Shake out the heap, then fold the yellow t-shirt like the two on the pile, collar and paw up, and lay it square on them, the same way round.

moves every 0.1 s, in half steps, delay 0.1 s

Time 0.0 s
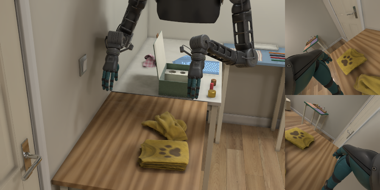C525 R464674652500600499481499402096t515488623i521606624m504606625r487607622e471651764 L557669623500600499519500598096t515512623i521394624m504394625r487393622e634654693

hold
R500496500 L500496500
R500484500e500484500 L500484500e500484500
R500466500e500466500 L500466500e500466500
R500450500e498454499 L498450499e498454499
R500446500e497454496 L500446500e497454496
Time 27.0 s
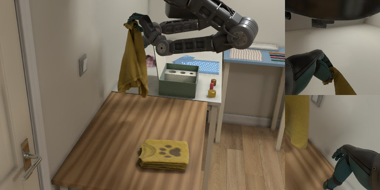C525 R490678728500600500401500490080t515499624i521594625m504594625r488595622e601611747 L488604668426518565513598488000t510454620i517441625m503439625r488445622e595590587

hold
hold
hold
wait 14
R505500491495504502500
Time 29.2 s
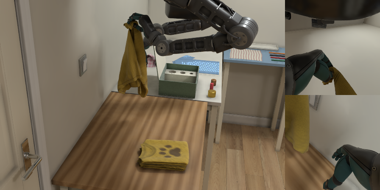C525 R493678722496599488400496501082t515498624i521595625m504595625r488596622e606608741 L488604668426518565513598488000t510454620i517441625m503439625r488445622e595590587

R525500455473526508500t500499500i500501500r500501500e530470480
R526498453473526508500m500501500e528468474
R527500451473524508500t500499500i500501500m500501500r500502500e527470472
R526500453473524508500i500501500e525468468
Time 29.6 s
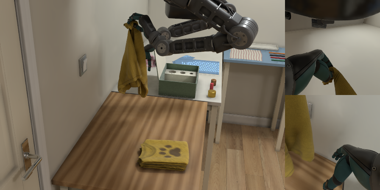C525 R498677712488595471402493519084t515497624i521596625m504596625r488597622e611602736 L488604668426518565513598488000t510454620i517441625m503439625r488445622e595590587

R526500453473526508500t500498500i500501500m500501500e523468462
R526498453473526508500i500501500m500501500
R526500453473524508500i500501500m500502500r500501500
R527500451473524508500
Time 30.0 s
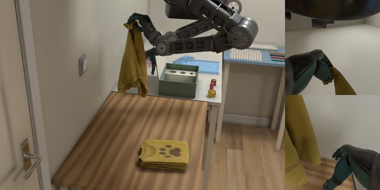C525 R503677702476587456407493537087t515495624i521598625m504598625r488598622e616595727 L488604668426518565513598488000t510454620i517441625m503439625r488445622e595590587

R523502454476524507500m500501500e512470454
R516502470484516505500e505484482
Re501498510
R500498500e502504522
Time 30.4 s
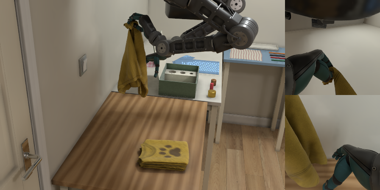C525 R506677695468580449412495548088t515495624i521598625m504598625r488599622e617591722 L488604668426518565513598488000t510454620i517441625m503439625r488445622e595590587

Re500508525
Re499508527
Re497510530
Re498510533
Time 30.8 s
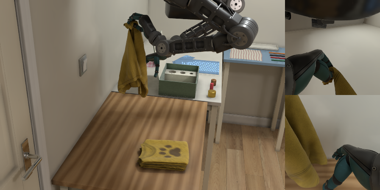C525 R506677695468580449412496548088t515495624i521598625m504598625r488599622e617592726 L488604668426518565513598488000t510454620i517441625m503439625r488445622e595590587

Re495512538
Re494512544
R498500499e490516551
Re487518561
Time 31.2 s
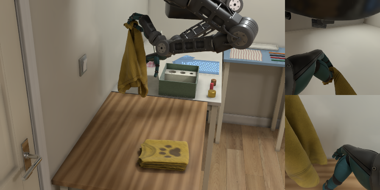C525 R506677695468580449412496548088t515495624i521598625m504598625r488599622e616595736 L488604668426518565513598488000t510454620i517441625m503439625r488445622e595590587

Re481520572
Re473522581
R498498499499500502500e465524588
Re454526591
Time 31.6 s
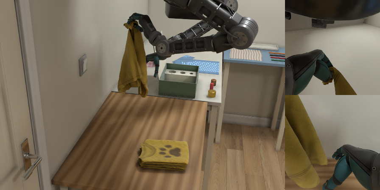C525 R506677695468580449412496548088t515495624i521598625m504598625r488599622e611599751 L488604668426518565513598488000t510454620i517441625m503439625r488445622e595590587

Re445526591
R499500497e438524587
Re433522580
R500500496t500499500i500501500r500501500e432520570
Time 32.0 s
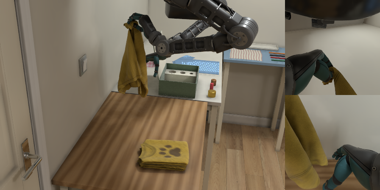C525 R506677695468580449413495548088t515495624i521598625m504598625r488599622e599604768 L488604668426518565513598488000t510454620i517441625m503439625r488445622e595590587

R509500484492506502500e462514532
R518500467481516505500m500501500e502510485
R525502459477520505500
R518500467481516505500
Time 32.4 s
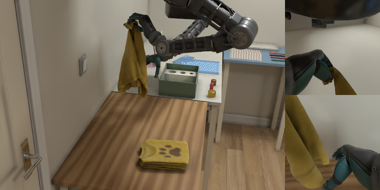C525 R509677690461574445417498556090t515494624i521599625m504599625r488599622e596607769 L488604668426518565513598488000t510454620i517441625m503439625r488445622e595590587

R507498483489508503500
R504500493
hold
hold
R497512498
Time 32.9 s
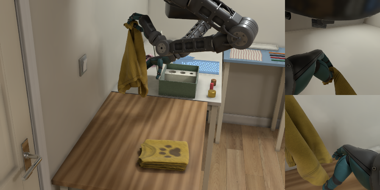C525 R510677687458571443419500559090t515494624i521599625m504599625r488599622e597607767 L488604668426518565513598488000t510454620i517441625m503439625r488445622e595590587

R493528496t500502500i500498500m500499500r500499500
R487544490500502500500
R484554487t500502501i500499500r500497500
R480556482t500507501i500498500m500498500r500498500
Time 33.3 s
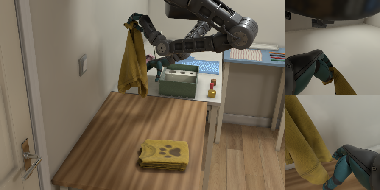C525 R508683686458571443420500560087t515496624i521597625m504599625r488599622e595611763 L488604669426518565513598488000t510454620i517441625m503439625r488445622e595590587

R479554479t500504500i500496500m500495500r500496500
R478550474t500510501i500495501m500497500
R476546469t500501500i500496500m500496500r500496500
R478534470t500506500i500496500
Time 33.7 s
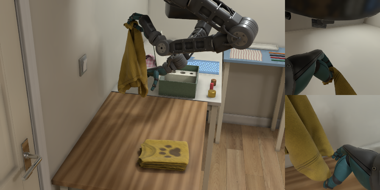C525 R504694682458571443420500560076t515503625i521593626m504595625r488595622e590618755 L488604668426518565513598488000t510454620i517441625m503439625r488445622e595590587

R482524474t501514500i500492500m500495500
R492512486t500502500i500499500m500498500r500495500
Rt500494499i500502499r500499500
Ri500505499m500501500
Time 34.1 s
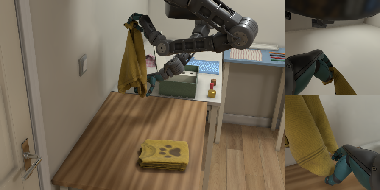C525 R500698678458571443420500560064t515511625i521588626m504591625r488591622e588620751 L488604668426518565513598488000t510454620i517441625m503439625r488445622e595590587

Ri500503500r500502500
Rt500498500
hold
hold
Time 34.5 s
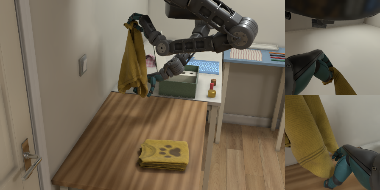C525 R501698678458571443420500560075t515502624i521592625m504592625r488592622e588620751 L488604668426518565513598488000t510454620i517441625m503439625r488445622e595590587

hold
hold
Rt500505500i500496500m500495500r500495500
hold
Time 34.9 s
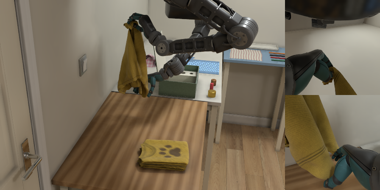C525 R501698678458571443420500560075t515502624i521592626m504592625r488592622e588620751 L488604668426518565513598488000t510454620i517441625m503439625r488445622e595590587

Rt500505500i500496500m500495500r500495500
Rt500505500i500496500m500495500r500495500
Rt500504500i500496500m500495500r500495500
Rt500504500i500496500m500495500r500495500
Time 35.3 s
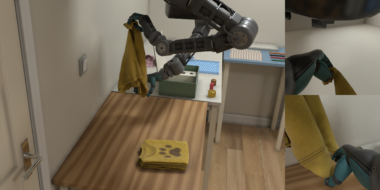C525 R501698678458571443420500560064t515507624i521587626m504586625r488586622e588620751 L488604668426518565513598488000t510454620i517441625m503439625r488445622e595590587

Rt500504500i500496500m500495500r500495500
Rt500504500i500496500m500495500r500495500
Rt500504500i500496500m500495500r500495500
Rt500504500i500495500m500495500r500495500
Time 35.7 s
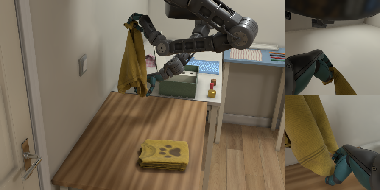C525 R501698678458571443420500560052t515513624i521582626m504579625r488579622e588620751 L488604668426518565513598488000t510454620i517441625m503439625r488445622e595590587

Rt500504500i500495500m500495500r500495500
Rt500504500i500495500m500495500r500495500
Rt500504500i500494500m500495500r500495500
Rt500504500i500494500m500495500r500495500
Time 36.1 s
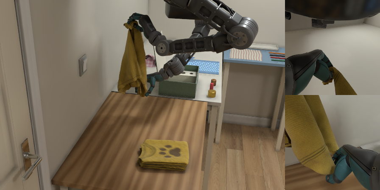C525 R501698678458571443420500560042t515517624i521576626m504573625r488573622e588620751 L488604668426518565513598488000t510454620i517441625m503439625r488445622e595590587

Rt500504500i500494500m500495500r500495500
Rt500504500i500494500m500495500r500495500
Rt500505500i500494500m500495500r500495500
Rt500505500i500494500m500495500r500495500
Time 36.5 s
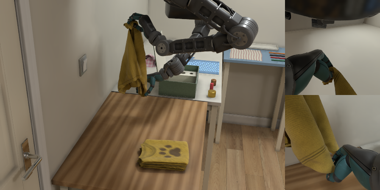C525 R501698678458571443420500560031t515522624i521568626m504567625r488567622e588620751 L488604668426518565513598488000t510454620i517441625m503439625r488445622e595590587

Rt500505500i500494500m500495500r500495500
Rt500505500i500494500m500495500r500495500
Rt500505500i500494500m500495500r500495500
Rt500505500i500494500m500495500r500495500
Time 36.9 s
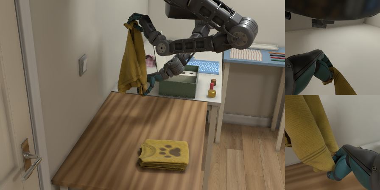C525 R501698678458571443420500560018t515528625i521561626m504561625r488561622e588620751 L488604668426518565513598488000t510454620i517441625m503439625r488445622e595590587

Rt500505500i500494500m500495500r500495500
Rt500505500i500493500m500495500r500495500
Rt500505500i500493500m500495500r500495500
Rt500505500i500493499m500495500r500495500
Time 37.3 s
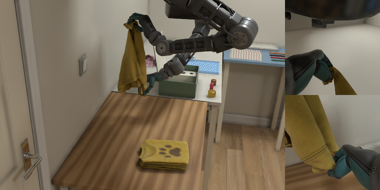C525 R501698678458571443420500560007t515533625i521555626m504555626r488555622e588620751 L488604668426518565513598488000t510454620i517441625m503439625r488445622e595590587

Rt500506500i500494498m500495500r500495500
Rt500506500m500495500r500495500
Rt500507500i500496499m500495500
Rt500507499i500498499m500498499
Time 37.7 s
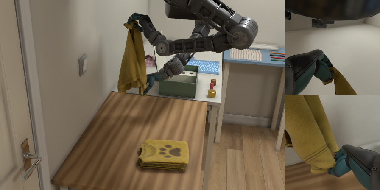C525 R501698678458571443420500560000t515536626i521551626m504550626r488549622e588620751 L488604668426518565513598488000t510454620i517441625m503439625r488445622e595590587

Rt502522492i499488495m500494496
Rt504536483i497479491m501489494
Rt506542476i496474487m501486492
hold
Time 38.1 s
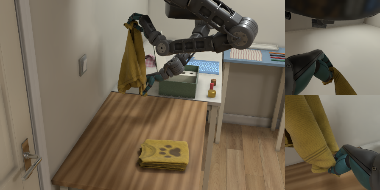C525 R501698678458571443420500560000t515539625i522550625m505550626r488547622e588620751 L488604668426518565513598488000t510454620i517441625m503439625r488445622e595590587

hold
Rt506541477
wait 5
R500498500 L500498500
R500488500e497488501 L500488500e500488500
R500474500e497472501 L500472500e500472500
